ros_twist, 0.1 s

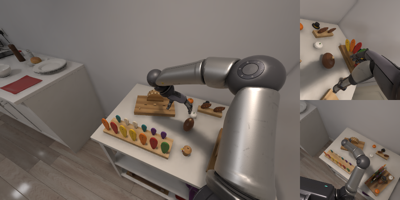R 422 -322 1043, -6 -8 -99, -57 -81 11, 81, tips 13 -10 103, 18 89 104, 3 90 105, -11 90 102. Base. Head -24 43. Camera 126 -37 1458, 67 -30 -68, -41 -91 0

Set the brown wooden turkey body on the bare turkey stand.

twist: {linear: {x: -0.011, y: -0.090, z: -0.069}, angular: {x: -0.05, y: 0.05, z: -0.71}}
gripper: {position: 0.081}
thumb: {thumb_x: 0.000, thumb_y: 0.000, thumb_z: 0.000}
index: {index_x: 0.000, index_y: 0.000, index_z: 0.000}
middle: {middle_x: 0.000, middle_y: 0.000, middle_z: 0.000}
ring: {ring_x: 0.000, ring_y: 0.000, ring_z: 0.000}
cmd_vel: {linear: {x: 0.000, y: 0.000}, angular: {z: 0.00}}
head: {pan: 0.00, tilt: 0.00}
